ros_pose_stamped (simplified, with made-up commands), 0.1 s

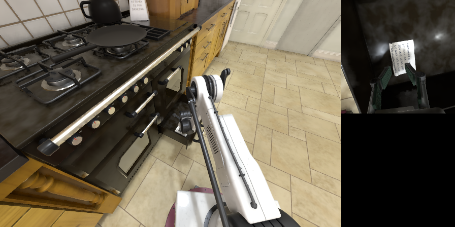R 697 163 218, 17 4 -98, 90 -42 14, 36. Base. Head 5 50. Camera 57 207 1187, 64 6 -77, 9 -100 0
pose: {position: {x: 0.6974, y: 0.1632, z: 0.2185}, orientation: {x: 0.837, y: 0.540, z: 0.083, w: 0.030}}
gripper: {position: 0.0360}
base: {forward: 0.0000, left: 0.0000, turn_left: 0.000}
head: {pan: 0.087, tilt: 0.872}

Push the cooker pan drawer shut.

pose: {position: {x: 0.6989, y: 0.1583, z: 0.2645}, orientation: {x: 0.838, y: 0.539, z: 0.082, w: 0.024}}
base: {forward: -0.0001, left: 0.0001, turn_left: 0.000}
